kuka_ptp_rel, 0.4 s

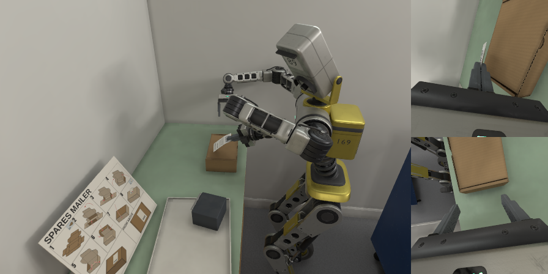R joints 94 61 -97 78 118 -84 -86, 477 -324 963, -7 43 -90, 99 17 0, 85. L joints 107 -12 -124 118 35 -92 58, 404 -73 958, 90 -13 -42, -44 -13 -89, 0. Torso joints 406. Base. Camera 155 1002 1641, 28 -81 -52, -95 -30 -5

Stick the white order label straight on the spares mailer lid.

R: PTP_REL {A1 -0.13, A2 0.05, A3 -0.04, A4 0.10, A5 -0.04, A6 0.19, A7 -0.04}
L: PTP_REL {A1 -18.38, A2 -10.05, A3 -6.64, A4 -19.08, A5 -18.89, A6 -9.85, A7 -10.89}
L: GRIP(0.6)
SET_torso({t1 1.5})
